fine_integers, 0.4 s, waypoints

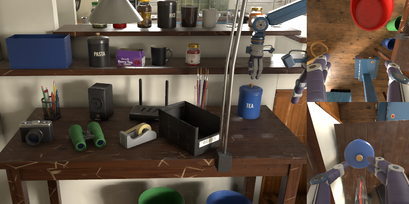R 518 -555 210, 1 0 -100, 0 100 0, 43, tips 0 -30 145, 12 29 146, -12 29 146. L 661 225 360, 0 0 -100, 0 -100 0, 126, tips 0 75 145, 12 -74 147, -12 -74 147. Camera 1039 875 642, -3 -93 -37, -100 3 0
51811,-55506,21020,-11,31295,5,4260,0,-3042,14514,1152,2928,14607,-1151,2928,14607,66114,22498,35972,31407,-13,-39,12610,0,7515,14544,1152,-7409,14653,-1152,-7409,14653

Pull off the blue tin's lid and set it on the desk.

52063,-55317,18683,-3,31202,2,3409,0,-2547,14514,1152,2528,14607,-1151,2528,14607,66133,22488,35929,31405,-12,-10,12610,0,7515,14544,1151,-7409,14653,-1152,-7409,14653
